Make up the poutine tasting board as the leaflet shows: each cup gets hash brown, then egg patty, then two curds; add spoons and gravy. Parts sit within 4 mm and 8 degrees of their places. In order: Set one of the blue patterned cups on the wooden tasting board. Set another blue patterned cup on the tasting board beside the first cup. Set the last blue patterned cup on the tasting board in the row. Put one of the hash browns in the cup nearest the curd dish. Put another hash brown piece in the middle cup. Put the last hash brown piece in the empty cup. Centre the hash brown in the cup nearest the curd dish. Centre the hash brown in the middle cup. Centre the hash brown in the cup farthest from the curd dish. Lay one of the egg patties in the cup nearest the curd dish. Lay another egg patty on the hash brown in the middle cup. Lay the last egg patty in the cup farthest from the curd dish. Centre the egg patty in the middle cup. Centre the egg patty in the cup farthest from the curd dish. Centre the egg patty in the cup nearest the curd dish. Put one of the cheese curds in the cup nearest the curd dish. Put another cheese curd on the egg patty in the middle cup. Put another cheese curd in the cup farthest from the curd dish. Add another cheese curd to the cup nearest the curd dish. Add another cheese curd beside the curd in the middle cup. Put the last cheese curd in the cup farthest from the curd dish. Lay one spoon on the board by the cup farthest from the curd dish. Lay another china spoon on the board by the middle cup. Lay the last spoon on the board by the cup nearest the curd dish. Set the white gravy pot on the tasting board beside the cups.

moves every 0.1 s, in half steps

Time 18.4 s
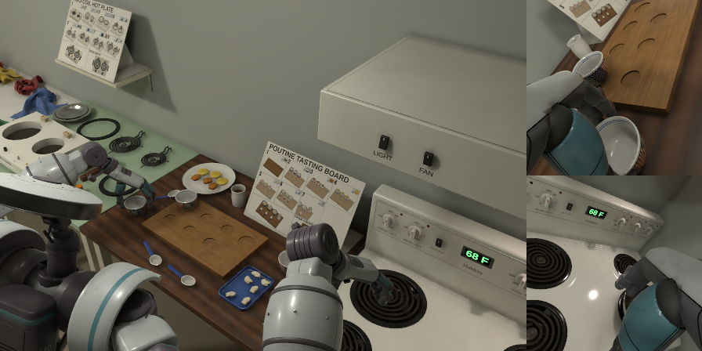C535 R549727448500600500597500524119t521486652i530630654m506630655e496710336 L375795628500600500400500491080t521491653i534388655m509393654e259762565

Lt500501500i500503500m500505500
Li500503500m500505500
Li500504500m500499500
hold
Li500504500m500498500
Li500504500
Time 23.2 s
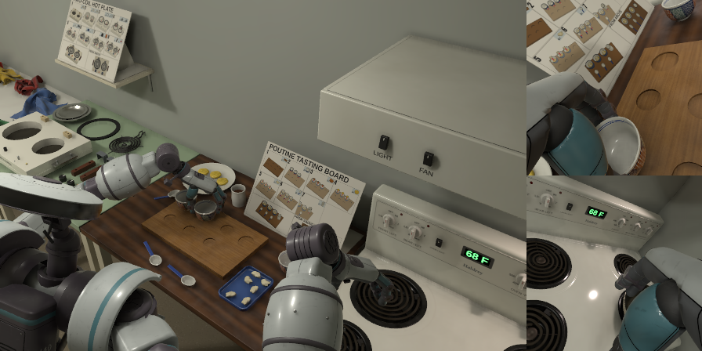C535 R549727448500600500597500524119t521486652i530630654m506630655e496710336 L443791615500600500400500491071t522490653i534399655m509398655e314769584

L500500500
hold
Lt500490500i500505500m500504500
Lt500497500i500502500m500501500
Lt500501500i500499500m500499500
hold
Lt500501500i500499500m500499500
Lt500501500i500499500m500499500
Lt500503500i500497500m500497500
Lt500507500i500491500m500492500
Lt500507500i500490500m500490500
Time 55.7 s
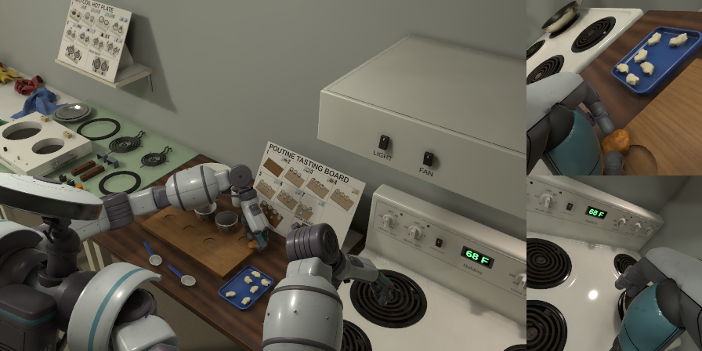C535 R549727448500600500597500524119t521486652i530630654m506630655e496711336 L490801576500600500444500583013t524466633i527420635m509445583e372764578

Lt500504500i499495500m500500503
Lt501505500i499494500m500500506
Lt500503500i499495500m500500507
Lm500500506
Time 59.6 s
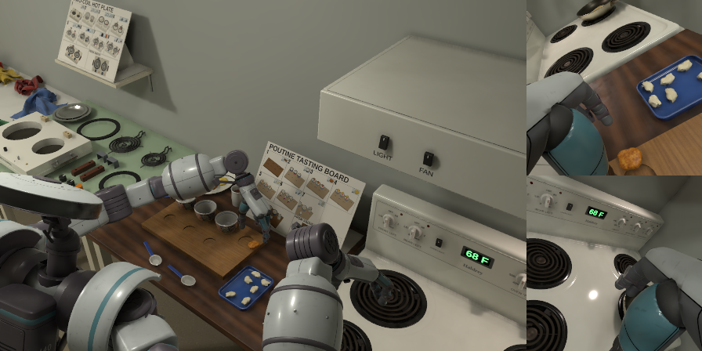C535 R549726448500600500597500524119t521486652i530630654m506630655e496710336 L489786576493599492425500567060t521498653i522391655m509446593e370759581

Lt500489500i500511500
L500500500499500498500t500488500i500511500
Lt500489500i500511500
L500500500t500490500i501511500
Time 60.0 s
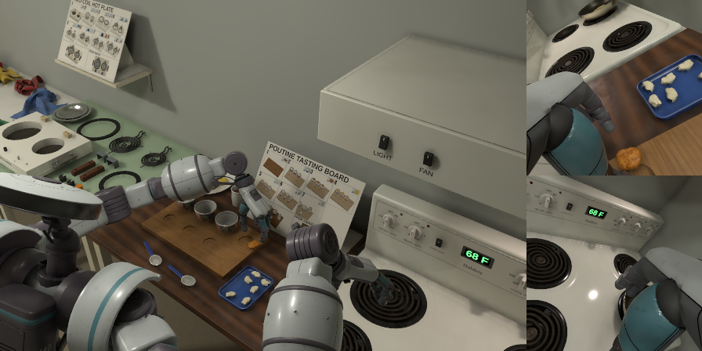C535 R549727448500600500597500524119t521486652i530630654m506630655e496710336 L489787576493599492425500566037t521483653i522406655m509446593e370760581

Lt500490500i501511500
Lt500490500i501505500
L500502500t500490500i500505500
L500506500501504502500t500500499i500503500
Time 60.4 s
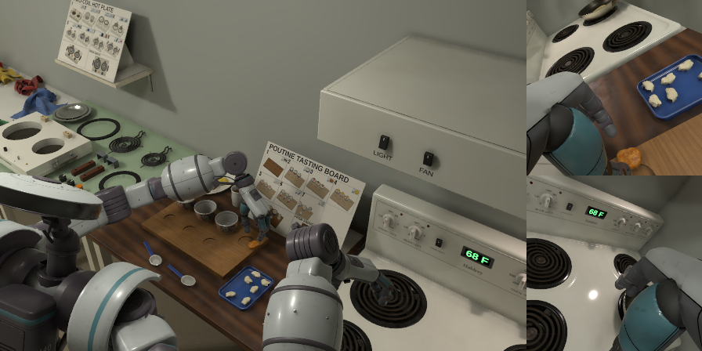C535 R549726448500600500597500524119t521486652i530630654m506630655e496710336 L489787576493599492425500566022t521472653i523414655m509446593e370760581

L500508500499506502500t500499499i500507499m500500497
L500508500500508500500t500499500i500501500m499500500
L500508500500508500500i500499500m500500501e502496501
L499508498500508500500t500497501m500500502
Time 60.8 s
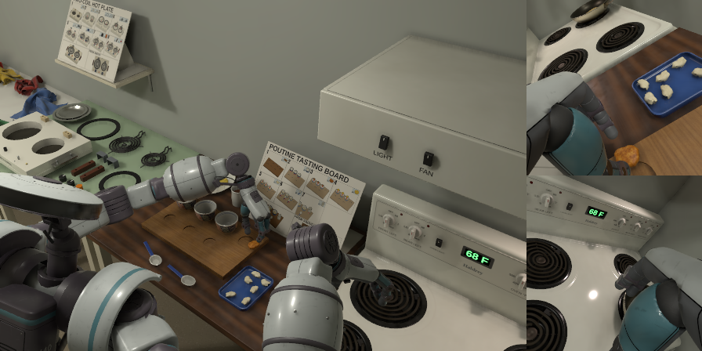C535 R549727448500600500597500524119t521486652i530630654m506630655e496710336 L489789576492599492429500570020t522471653i523416655m509446593e371760580

L499508498500506500500t500499500i500501500
L499508498500506500500t500497499i500505499m500500497
L500508500500506500500t500498500i500499500m499500500
L500508500500508500500t500499500i500498500m500500501
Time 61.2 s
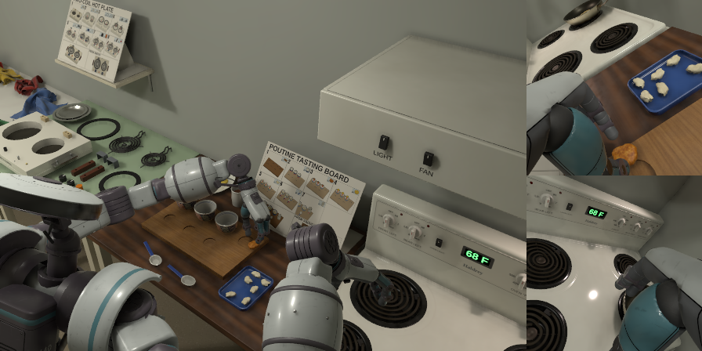C535 R549726448500600500597500524119t521486652i530630654m506630655e496711336 L489790576492599493432500574016t522469653i523417654m508446592e372760580

L500510500500508500500m500500502
L500510500500506500500
L500508500500506500500
L498508501500508500500
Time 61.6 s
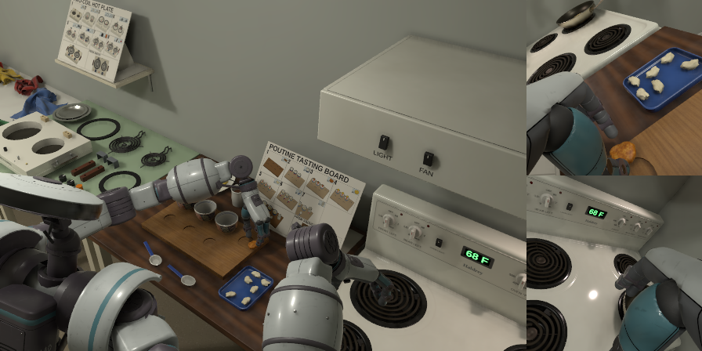C535 R549727448500600500597500524119t521486652i530630654m506630655e496711336 L489792576492599493436500577018t522469653i523415655m509446593e373760579

L498508501500508500500
L500510500501506502500
L501510498501506502500
L499512498500506500500
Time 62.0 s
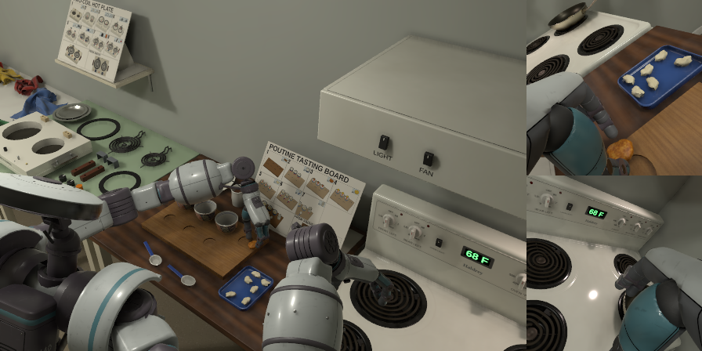C535 R549727448500600500597500524119t521486652i530630654m506630655e496711336 L488794576491599493440500580018t522469653i523415655m509446593e375760578

L500516500
L500520500500502500500
L500516500
hold
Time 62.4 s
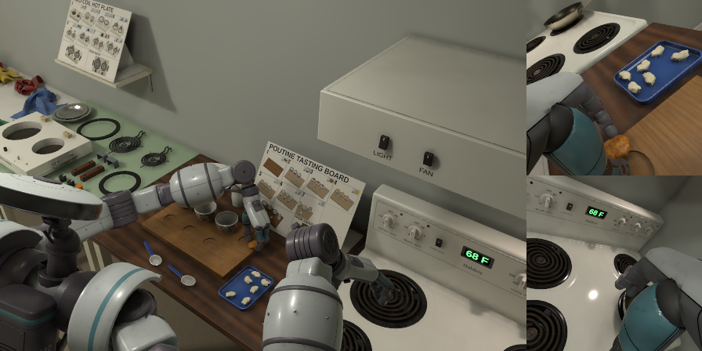C535 R549727448500600500597500524119t521486652i530630654m506630655e496711336 L488798576491599493441500581018t522469653i523415655m509446593e376762578

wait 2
Lt500497500i500503500
Lt500495500i500504500
Li500504500
Lt500501500i499500500
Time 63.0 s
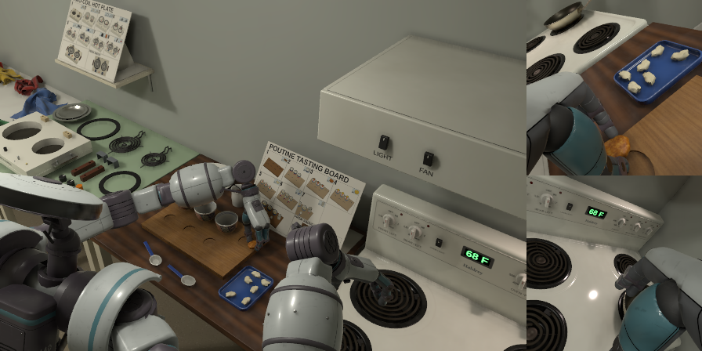C535 R549727448500600500597500524119t521486652i530630654m506630655e496711336 L488798576491599493441500581014t522466653i523417655m509446593e376762578

Lt500498499i501503499m500500498
Lm500500496
Lt500496499i501504499
Lm500500496
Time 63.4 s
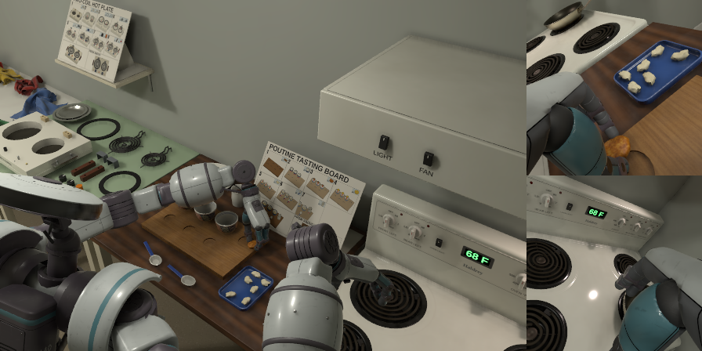C535 R549727448500600500597500524119t521486652i530630654m506630655e496711336 L488798576491599493441500581014t522466653i524418654m509446590e376762578

Lm500500496
Li500502500
hold
hold
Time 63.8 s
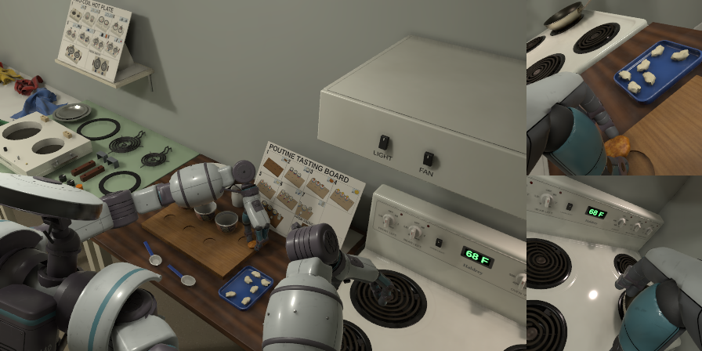C535 R549727448500600500597500524119t521486652i530630654m506630655e496711336 L488798576491599493441500581013t522466653i523418655m509446586e376762578

L500498500
hold
L500496500
hold
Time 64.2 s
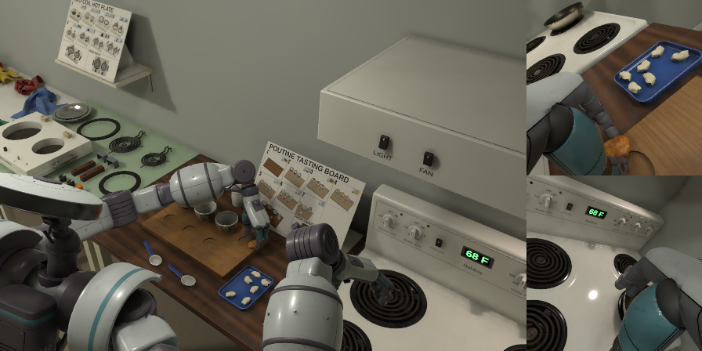C535 R549727448500600500597500524119t521486652i530630654m506630655e496711336 L488797576491599493441500581013t522466653i523418655m509446586e376762578

L500496500
L500496500
L500494500
L500492500
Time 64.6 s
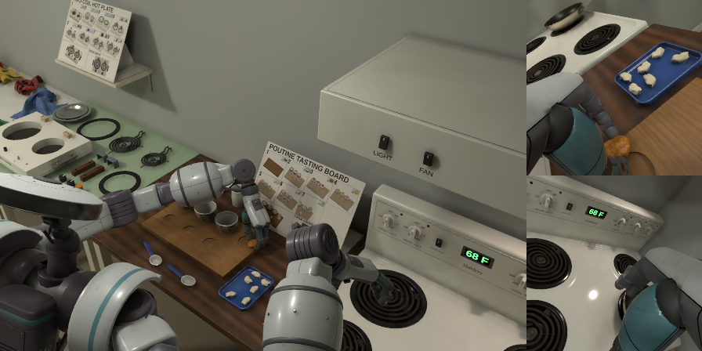C535 R549727448500600500597500524119t521486652i530630654m506630655e496711336 L488796576491599493441500581013t522466653i523418655m509446586e376761578

L500486500
L500480500
L501470502
L499456502498496501500e496474509
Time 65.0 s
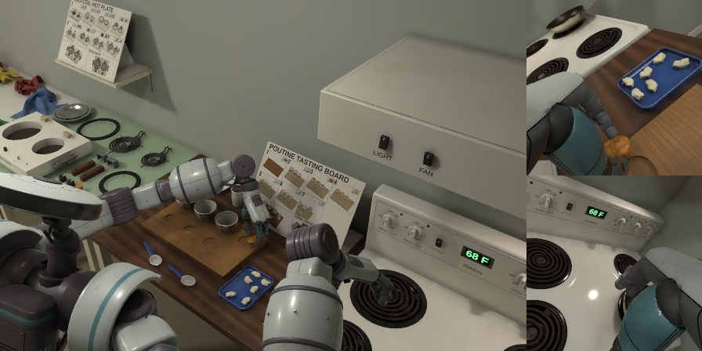C535 R549727448500600500597500524119t521486652i530630654m506630655e496711336 L488791576491599493441500581013t522466653i523418655m509446586e376760578

L490448509498480501500
L479452521500460500500
L469468528500440500500
L462482534500426500500
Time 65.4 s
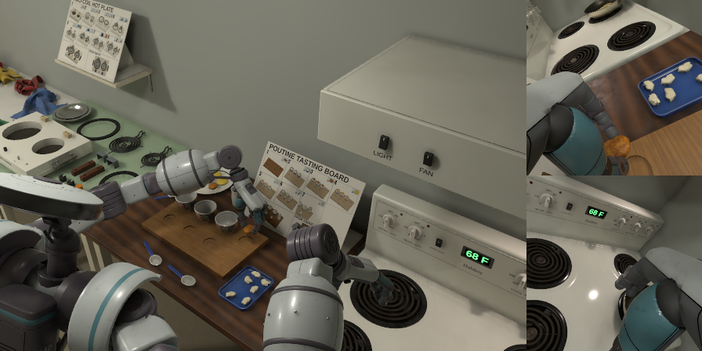C535 R549727448500600500597500524119t521486652i530630654m506630655e496710336 L484782580493599491417499556013t522466653i523418655m509446586e365757583

L459492537500420500500
L459494537499420498500
L459494537499420498500e403504518
L459494537499418498500t501497500i500503499m500500499
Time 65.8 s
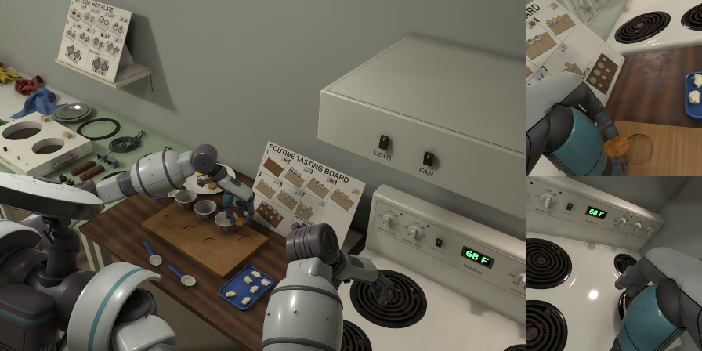C535 R549727448500600500597500524119t521486652i530630654m506630655e496711336 L475781588499599488400499500013t522466653i523418655m509446586e344760588

L458494535500418500500
L458496533502418499500
L462496534502422499500
L465496531501428502500
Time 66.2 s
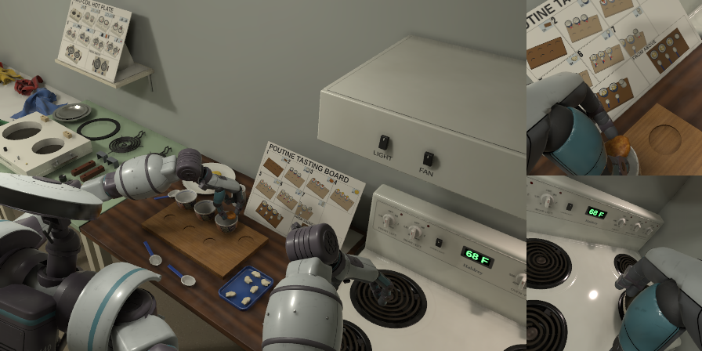C535 R549726448500600500597500524119t521486652i530630654m506630655e496711336 L467780596507599489417500444013t522466653i523418654m509446585e332760589

L472498525501440502500
L480498518502458501500
L488500510502476501500
L495500504501490502500
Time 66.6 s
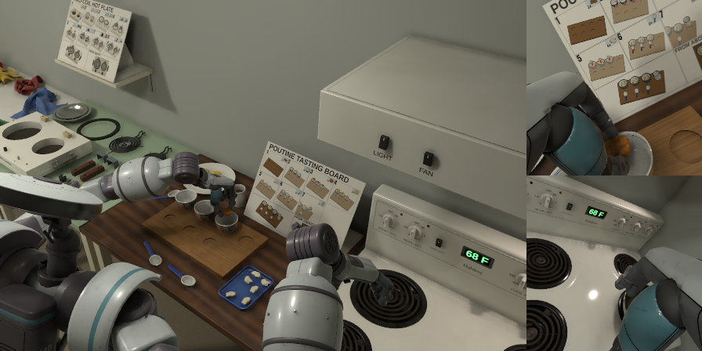C535 R549727448500600500597500524119t521486652i530630654m506630655e496711336 L463779599510599492436500424013t522466653i523418654m509446585e330761589

hold
L500500500501500502500
hold
L502508499501498504500e505492503
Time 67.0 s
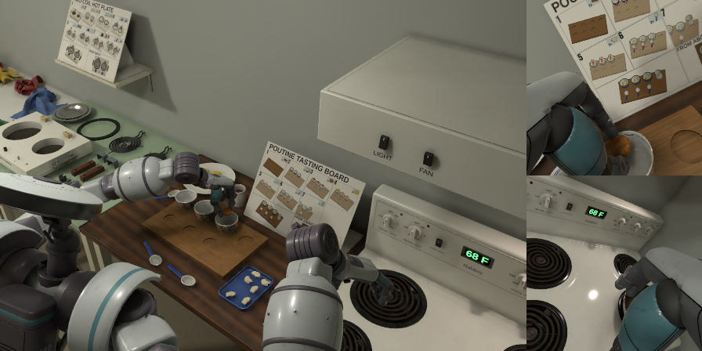C535 R549727448500600500597500524119t521486652i530630654m506630655e496710336 L463779599509599492436499423013t522466653i523418654m509446585e331761589

L503520497503494510500
L503528497501492512500
L503530497501492510500
L500528500500494508500
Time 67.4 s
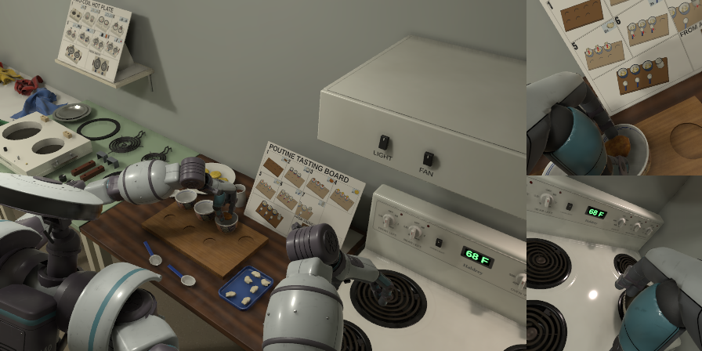C535 R549727448500600500597500524119t521486652i530630654m506630655e496711336 L463784599502600493440496420013t522466653i523418654m509446585e335760589

L500522500
L500514500
L500506500
hold
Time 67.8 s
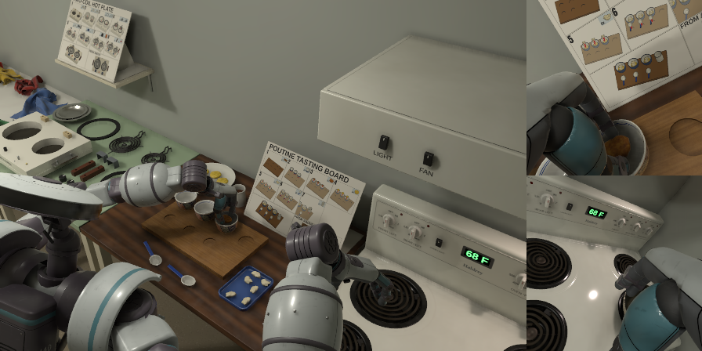C535 R549726448500600500597500524119t521486652i530630654m506630655e496711336 L463787599501600493441495419013t522466653i523418654m509446585e335762588

hold
Lt500499500i500501500
Lt500501500i500501500
Li500499500
Lt500501500
Lt500501500i500498500
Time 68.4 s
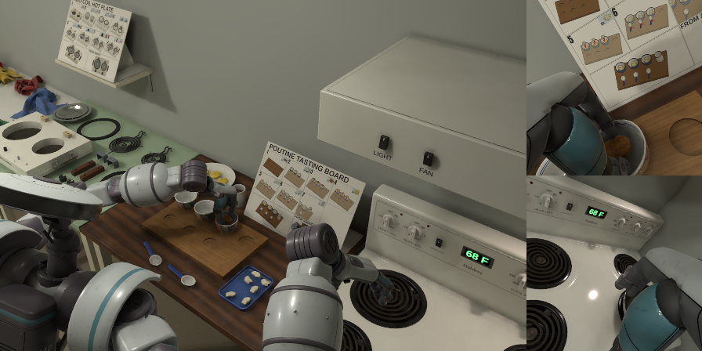C535 R549727448500600500597500524119t521486652i530630654m506630655e496711336 L463787599501600493441495419015t522467653i523417655m509446585e335762588

hold
Lt500502500i500498500m500500502
Lm500500503
hold
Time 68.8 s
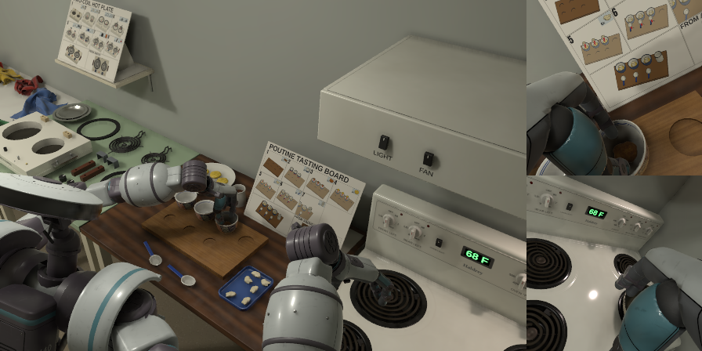C535 R549726448500600500597500524119t521486652i530630654m506630655e496711336 L463787599501600493441495419017t522468653i523416654m509446587e335761588

Li499499500m500500502
L500498500t500502500i499498500
L500496500
L500488500
L500476500
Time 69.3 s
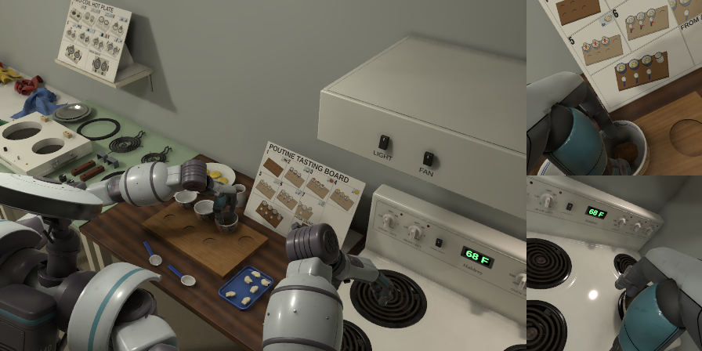C535 R549727448500600500597500524119t521486652i530630654m506630655e496711336 L463786599501600493441495419019t522470653i523415654m509446589e335761588

L502460499502500501500m500500501
L501448498507500502500m500500502e511466509
L501448498511500501500m500500503e509464510
L499460498509500502500
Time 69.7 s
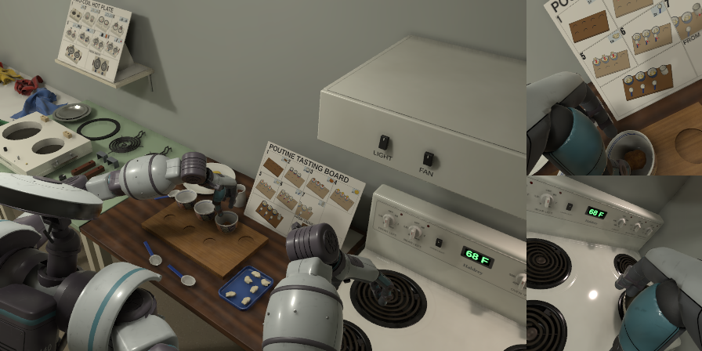C535 R549726448500600500597500524119t521486652i530630654m506630655e496710336 L463776599500600498441498419020t522470653i522414654m509446590e337755590

L499478498507500502500m500500502
L500490500m500500502
hold
hold
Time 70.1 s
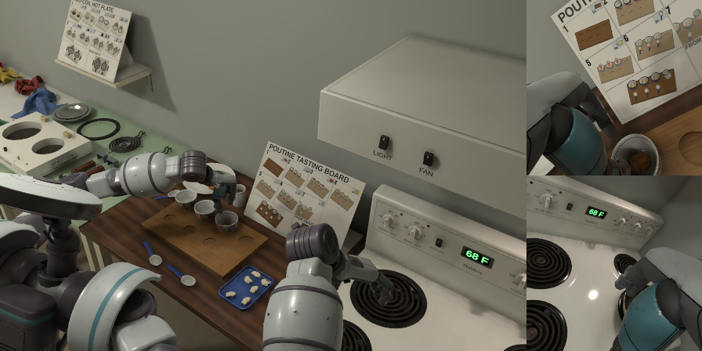C535 R549727448500600500597500524119t521486652i530630654m506630655e496711336 L463774599499600501441500419020t522470653i522414654m509446593e338753590

Lt500501500i500498501
Lt499510502i499487502
Lt500525502i499474502
Lt500533500i499463498
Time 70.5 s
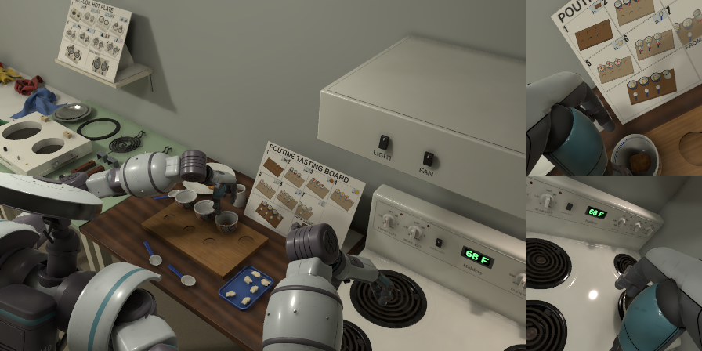C535 R549727448500600500597500524119t521486652i530630654m506630655e496711336 L463773599499600501441500419044t521485655i521395657m509446593e338753590

Lt501531498i500471497
Lt500522496i500482496
hold
Li500497499
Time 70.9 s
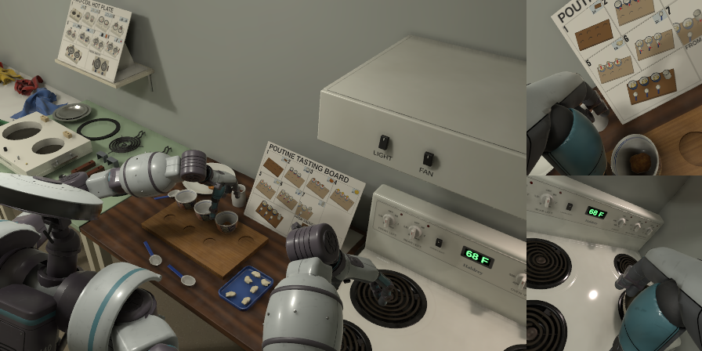C535 R549727448500600500597500524119t521486652i530630654m506630655e496711336 L463773599499600501441500419083t521512652i521371653m509446593e338753590

hold
hold
L496504516500508500500t500492502i500509502
L491508534500516500500t500488502i500513502
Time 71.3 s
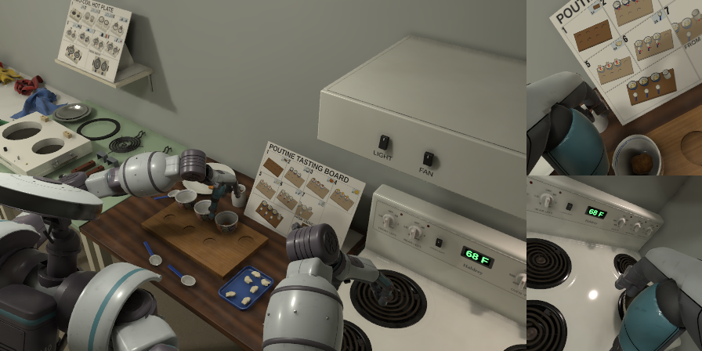C535 R549727448500600500597500524119t521486652i530630654m506630655e496711336 L463774601499600501438500422079t521510652i521375654m509446593e337753591

L484512559498528501500t500486501i500514501
L479518579498540499500t500487500i500512500
L474522597499548498500t500489500i500510500
L472524604499552498500t500490500i500511499
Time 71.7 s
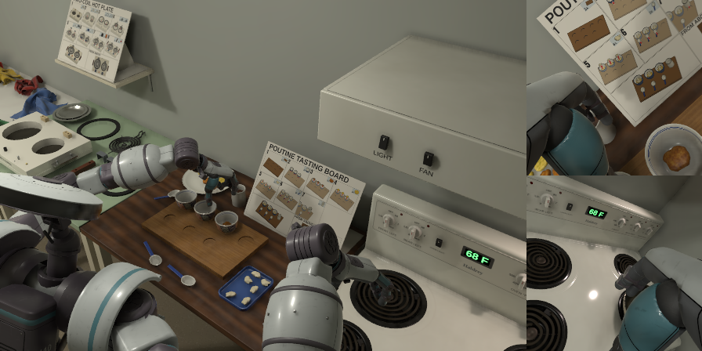C535 R549726448500600500597500524119t521486652i530630654m506630655e496711336 L458778618498600501417499444055t521494653i521391654m509446593e328754591

L471524608499554498500t500491497i500511493e471494502
L472524610499554498500t501490490i501511487
L472522610499554498500t502489484i503510483
L473526608499554498500t502491483i503509487
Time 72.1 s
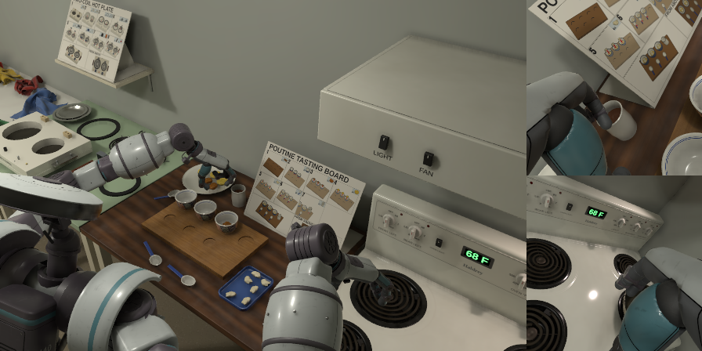C535 R549726448500600500597500524119t521486652i530630654m506630655e496711336 L452782641499600501402499481033t523480641i524407639m509446593e327752591

L474526603500552500500t502493489i502505493
L475522599500550500500t501493495i501503498
L479520585500544500500t500496499i500503500
L483520570501536502500t500498499i500503500
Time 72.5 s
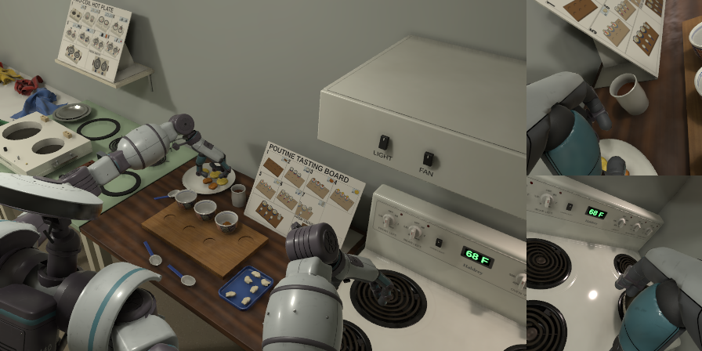C535 R549726448500600500597500524119t521486652i530630654m506630655e496711336 L447787661500600499401500516023t524473634i525412635m509446593e342749591

L487522554502528501500
L490524538502520501500t500498500
L492526523503512503500t500499500i500502500m500500499
L497514511503506503500t500498500m500500496
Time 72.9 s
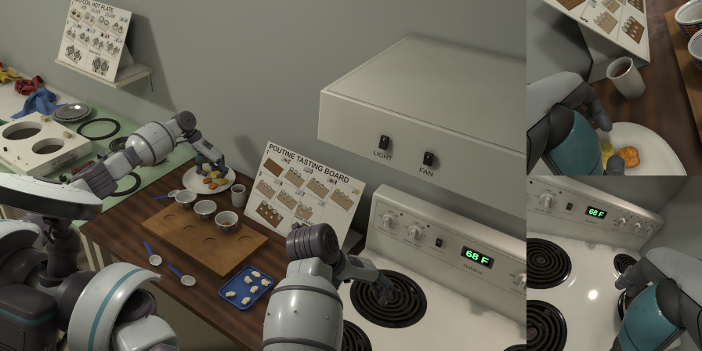C535 R549727448500600500597500524119t521486652i530630654m506630655e496711336 L445792668500600500404500529021t524471633i525414635m509446593e357742589

Lt500500499i500501500m499500500
Lt500499500i500499500m500500501
hold
L500506500
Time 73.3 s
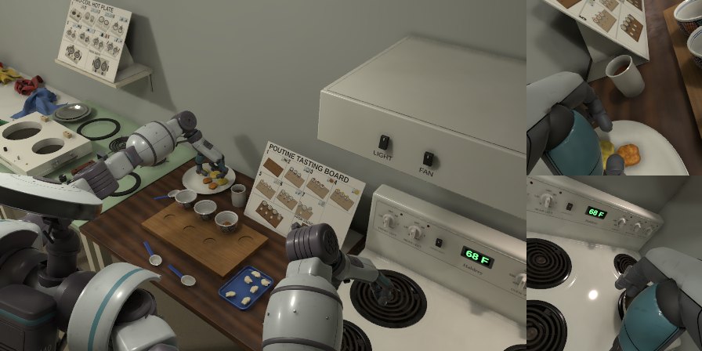C535 R549726448500600500597500524119t521486652i530630654m506630655e496711336 L445792668500600501404499530020t524470633i525414635m509446593e359742589

L502524501500504500500
L504542505500508500500
L506548505500508500500
L505542503500506500500
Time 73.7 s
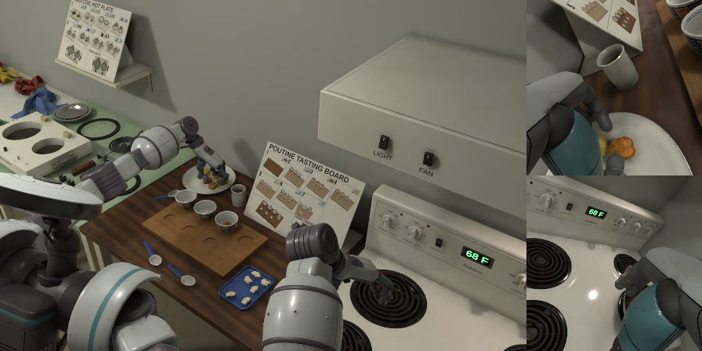C535 R549727448500600500597500524119t521486652i530630654m506630655e496711336 L446801669500600500406500534020t524470633i525413635m509446593e366741587

L502524499
hold
hold
hold
